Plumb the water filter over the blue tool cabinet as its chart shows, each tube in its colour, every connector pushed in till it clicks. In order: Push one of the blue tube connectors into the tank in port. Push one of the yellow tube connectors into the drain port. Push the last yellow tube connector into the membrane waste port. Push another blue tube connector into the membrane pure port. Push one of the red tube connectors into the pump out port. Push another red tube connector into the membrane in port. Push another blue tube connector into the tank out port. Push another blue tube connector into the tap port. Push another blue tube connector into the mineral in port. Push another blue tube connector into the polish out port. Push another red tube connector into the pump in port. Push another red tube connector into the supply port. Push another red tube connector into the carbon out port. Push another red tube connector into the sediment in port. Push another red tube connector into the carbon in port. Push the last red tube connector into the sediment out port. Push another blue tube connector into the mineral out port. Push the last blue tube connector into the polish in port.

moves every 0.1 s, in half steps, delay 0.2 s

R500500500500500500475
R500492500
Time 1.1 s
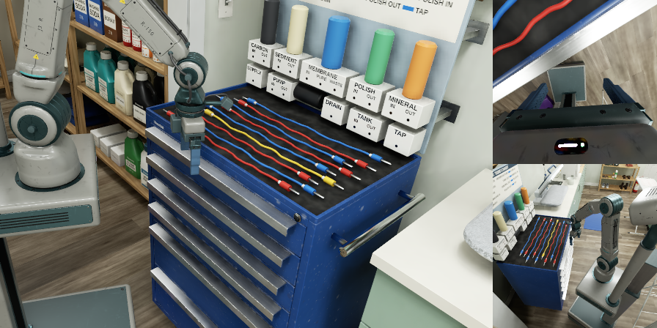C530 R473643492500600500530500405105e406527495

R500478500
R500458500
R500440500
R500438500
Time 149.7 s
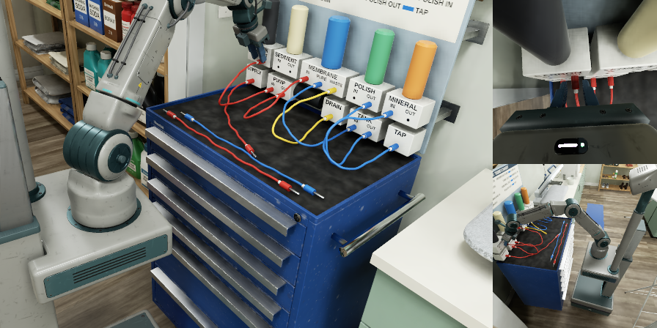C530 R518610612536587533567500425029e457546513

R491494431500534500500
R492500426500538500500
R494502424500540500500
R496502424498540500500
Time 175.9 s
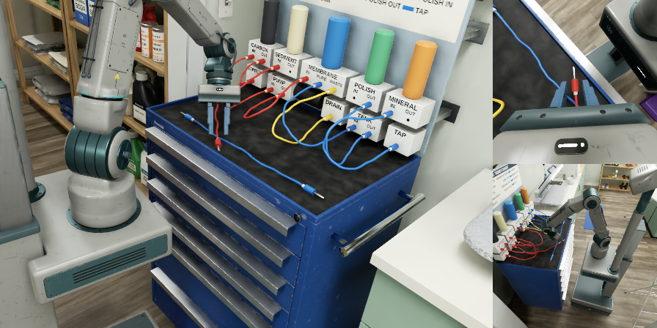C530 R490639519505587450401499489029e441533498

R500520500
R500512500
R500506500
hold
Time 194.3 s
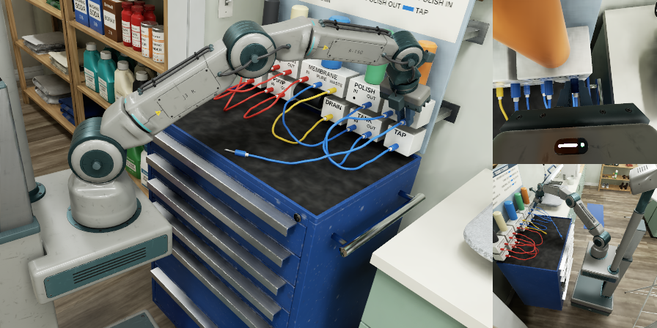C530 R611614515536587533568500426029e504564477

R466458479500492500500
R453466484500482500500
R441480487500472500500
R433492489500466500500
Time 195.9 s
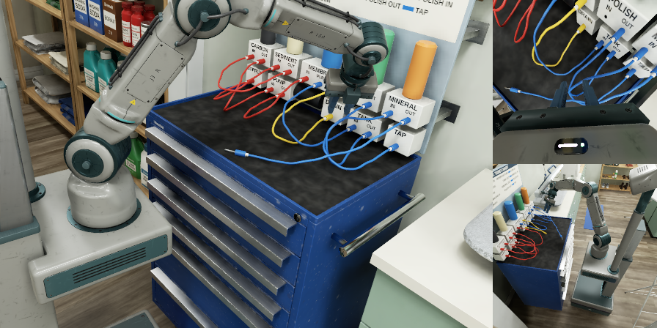C530 R559609508494586550599499514029e479540458

R436524497498460500500
R436528497500460502500
R437530495500460502500
R438530499500460500500
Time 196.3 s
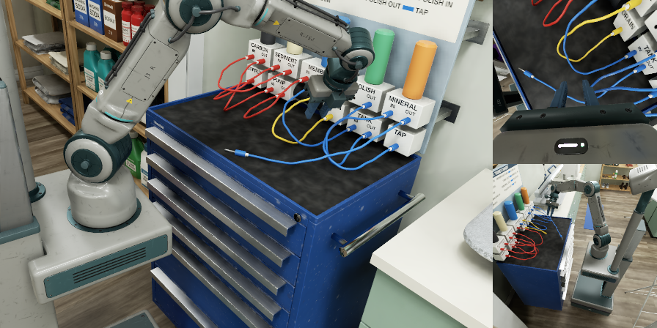C530 R545614507479587546591500542029e476538457

R436530501500460500500
R434530499500460500500
R436530497500460500500
R436530499500460500500
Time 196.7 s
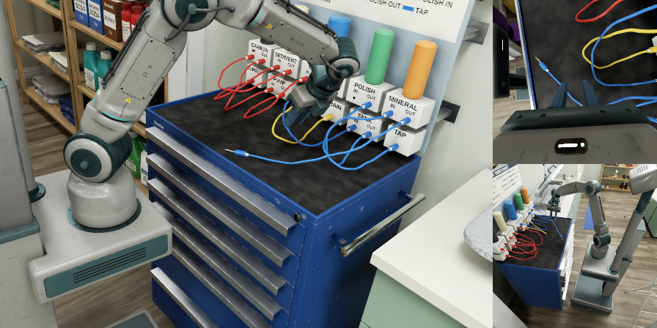C530 R531621507467587538575499566029e474537457

R434530501498458502500
R434530501498458502500
R434530501500460500500
R436528499500462500500
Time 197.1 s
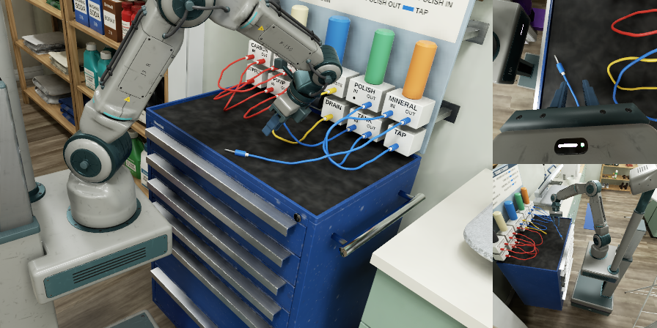C530 R518627507457586526552500586029e473536458

R440526501500464500500
R456520501500472500500
R472514500500482500500
R486506499
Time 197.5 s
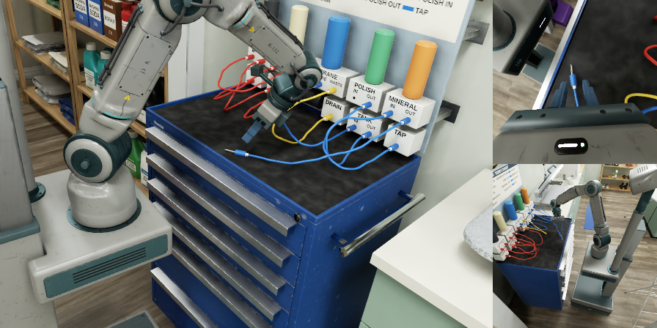C530 R507632507453587516532500595029e470535460

R496502500500498500500
hold
hold
R500510500
R500522500
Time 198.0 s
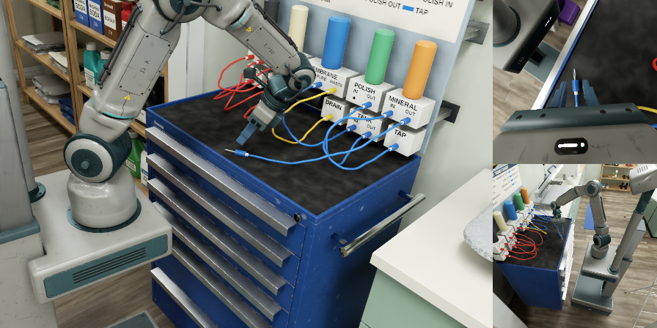C530 R505633507452587514528500596029e470535460

R502534498500498500500
R502540498
R500538500
R500530500
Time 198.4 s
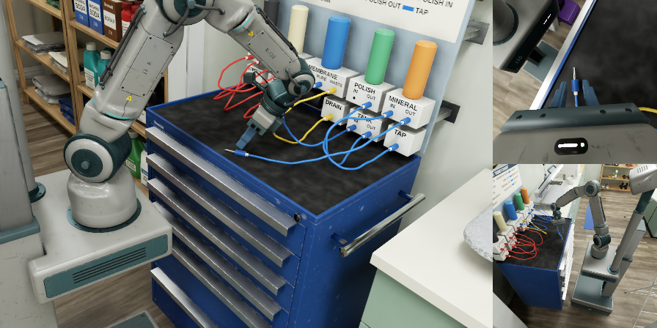C530 R505638507452586514528500596029e474537460

R500520500
R500512500
R500506500
hold
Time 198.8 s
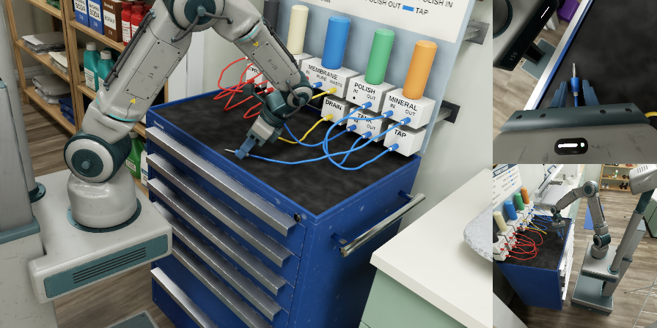C530 R506644507452587514528500596029e477538460

R500502500500500500471
hold
hold
hold
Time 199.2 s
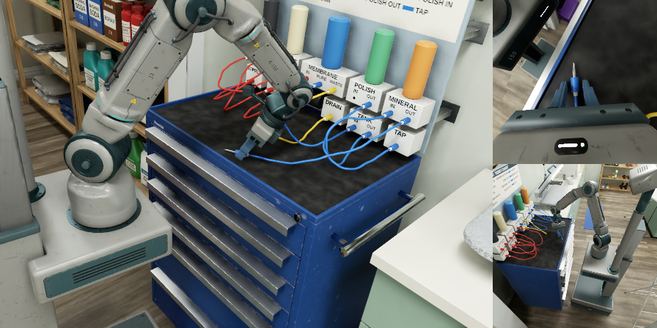C530 R506644507452586514528500596015e477538460

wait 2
R500494502
R500484502
R504470502500508500500
R510458503500516500500
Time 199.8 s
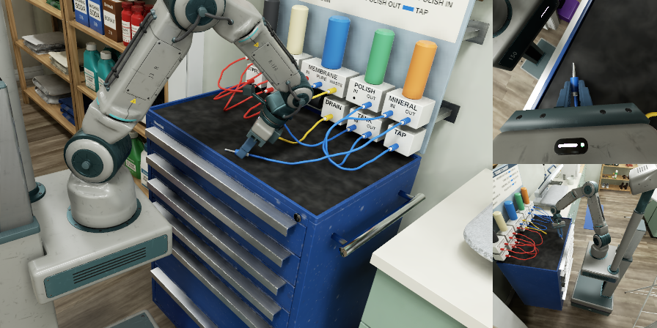C530 R506642507452587514528500596014e476538460

R518452505500526500500
R525452506500532500500
R527454506500536500500
R529454508500538500500
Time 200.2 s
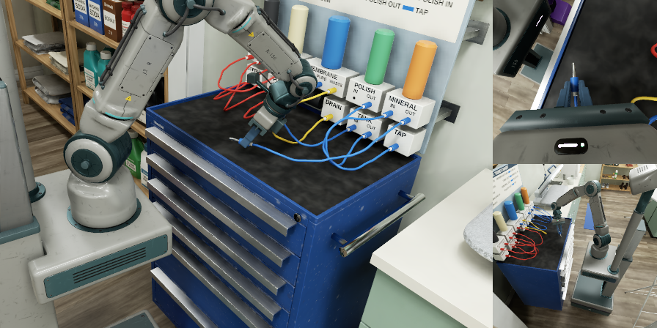C530 R510632508456587523546500589014e471535460

R527454508500540502500
R527456510500540502500
R529460510500538500500
R533462511500538500500
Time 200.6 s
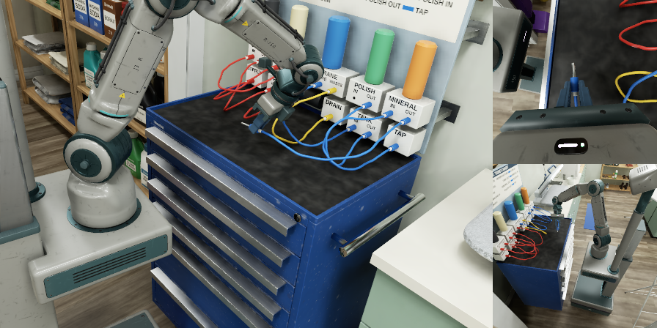C530 R515624510463586533567500574014e465532459

R537468513500538500500
R539474515500540500500
R541478517500540500500
R543476517500538498500
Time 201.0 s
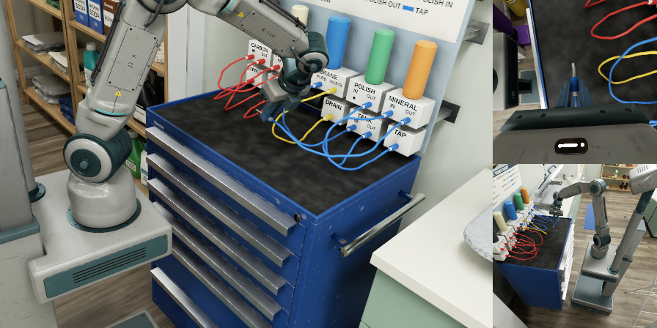C530 R522617513473587542585501552014e462531460

R544478519500538498500
R542478519500540500500
R544482519502540500500
R544486519500538500500
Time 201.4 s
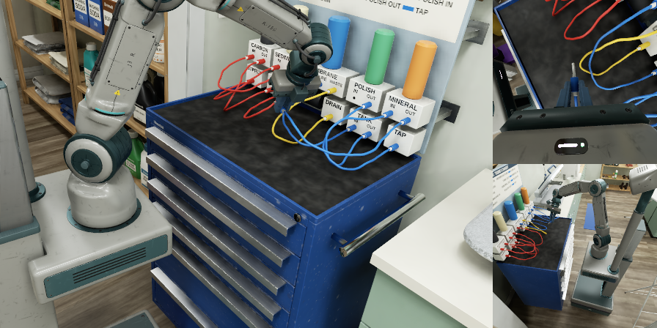C530 R531612516487587548597501526014e461531461

R546490521500538500500
R546494521500540500500
R546496521500540500500
R546496523500538498500
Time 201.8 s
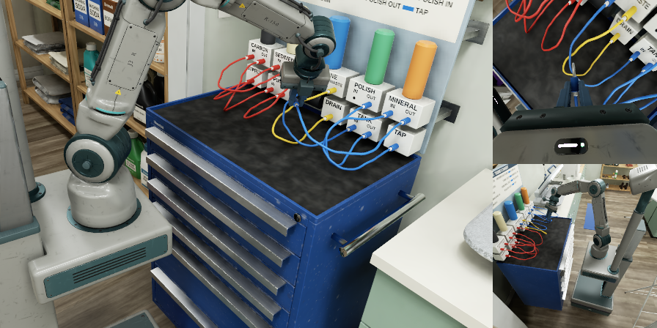C530 R542610521502587550600501494014e462531462

R548498522500538498500
R548498522500540500500
R548498522500540500500
R546498523500538498500
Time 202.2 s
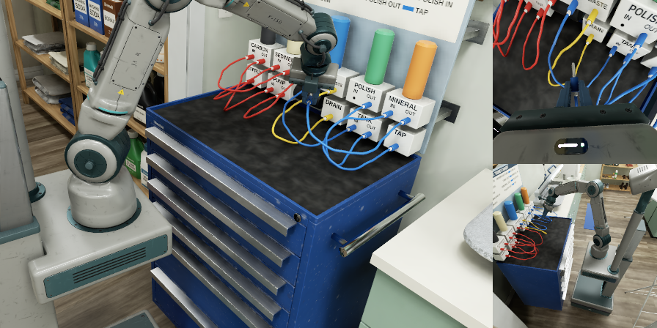C530 R551609525514587548595501470014e465532465

R546498523500538498500
R546500523500540500500
R544508523500540500500
R540516523500536500500
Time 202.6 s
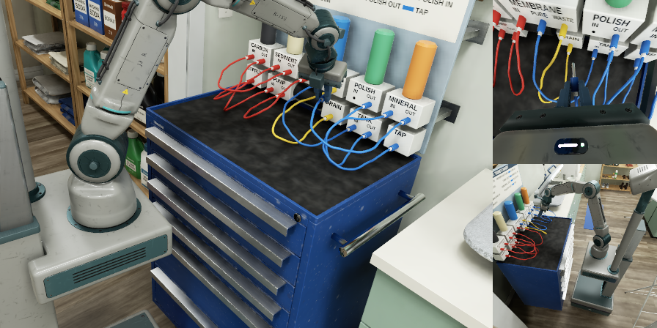C530 R562610530529587541581501441014e468534470

R536522523500530498500
R534522523500524498500
R526516520500514500500
R517508513
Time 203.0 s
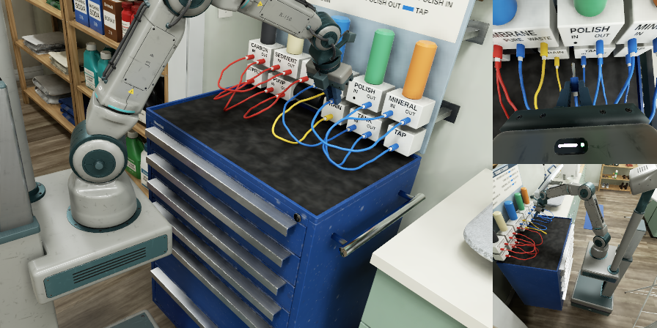C530 R569614535537587534568500426014e472537476

R508502505
hold
hold
hold
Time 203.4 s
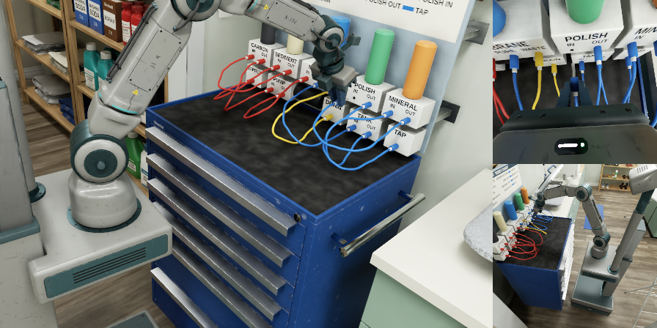C530 R571614536537587534567500426014e474538478

R513500509
R524500520
R524504522498500500500
R519506517
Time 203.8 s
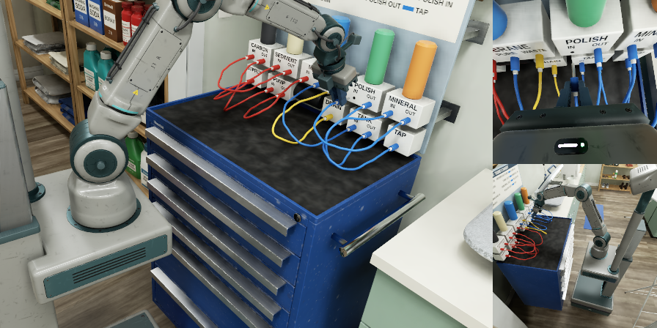C530 R574615539537587534567501426014e476540480

R515506513
R517508515
R522504520
R528500526
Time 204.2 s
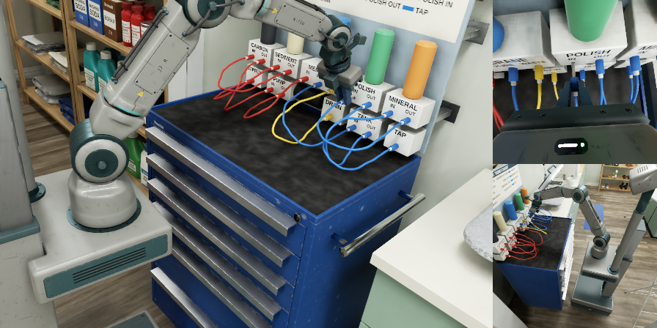C530 R577616542537587533567500426014e480543482

R532498530
R534498529
R530498530
hold
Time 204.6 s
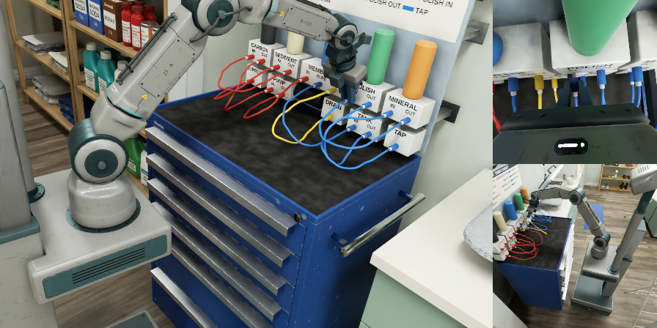C530 R582616546535588532567500426014e485548486

R511498511
R506498506
R504498506
hold
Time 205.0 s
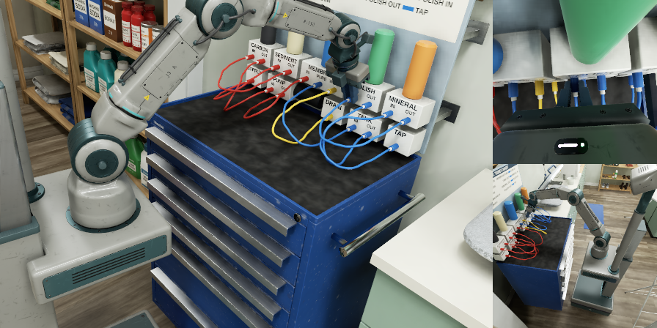C530 R582616546535588532567500426014e485548487

hold
R502498504504500496515
R500496502
R498490496
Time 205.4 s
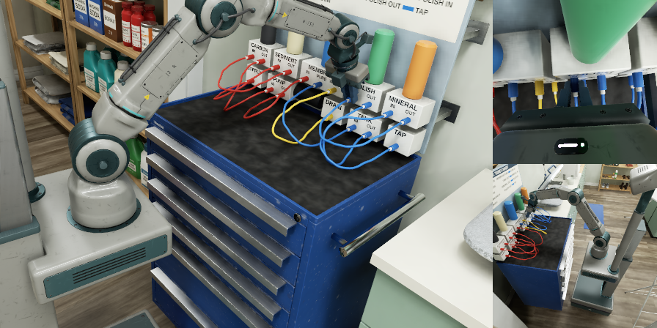C530 R582616546536588532567500426016e485548486

R491480489
R481464481
R468452474
R453446464
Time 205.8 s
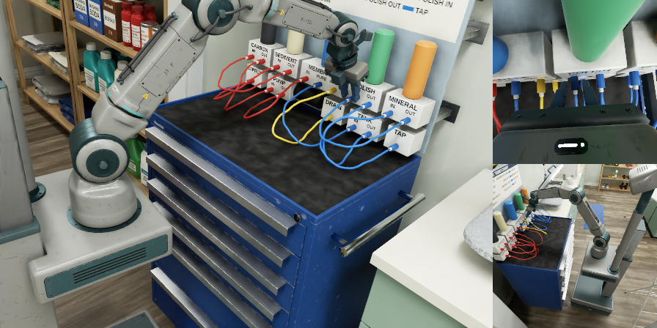C530 R579610544537587533567500426029e482545484

R440446454
R430448447
R423450444
R421452442
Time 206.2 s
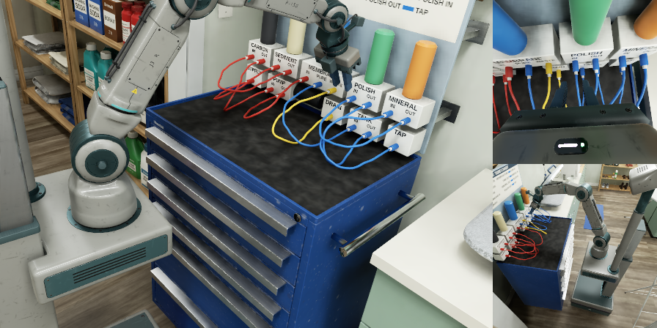C530 R566599534538586534567500426029e469535477

R419454442
R419454442
R419452442
R424454446
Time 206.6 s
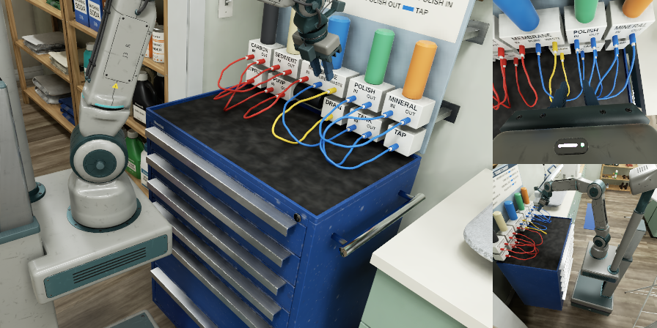C530 R551591524538586534567500426029e449528469

R432458449
R449470462
R468480474
R485492489
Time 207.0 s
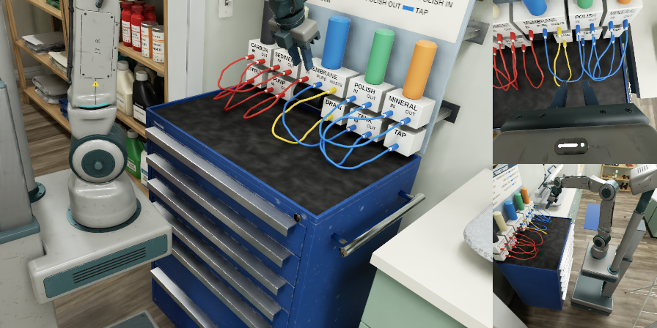C530 R537582514538586534567500426029e433525463

hold
R500500500
hold
hold
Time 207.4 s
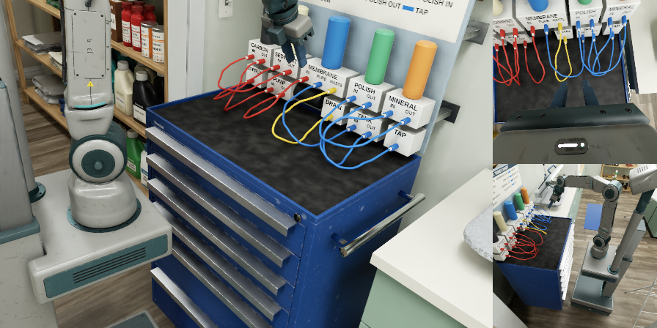C530 R535581512537587533567500426029e431525463

hold
hold
hold
hold
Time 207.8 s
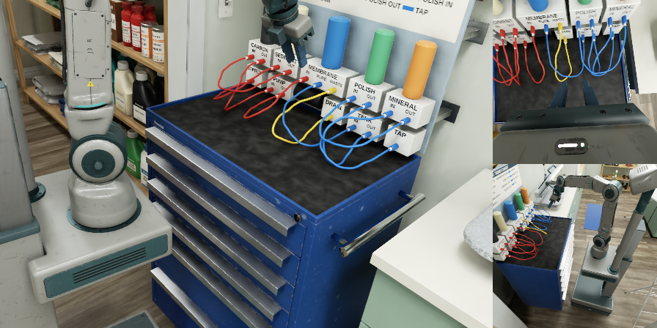C530 R535581512537587533567500426029e431525463

hold
hold
hold
hold
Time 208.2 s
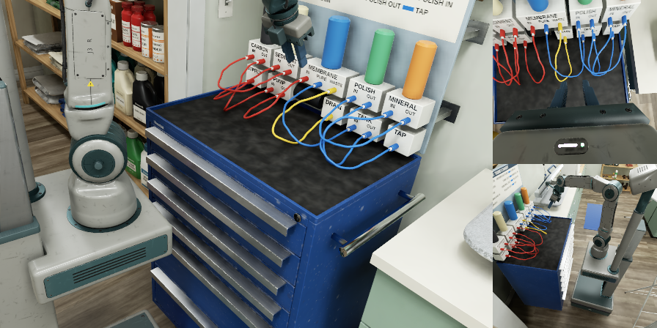C530 R535581512537587533567500426029e431525463

done
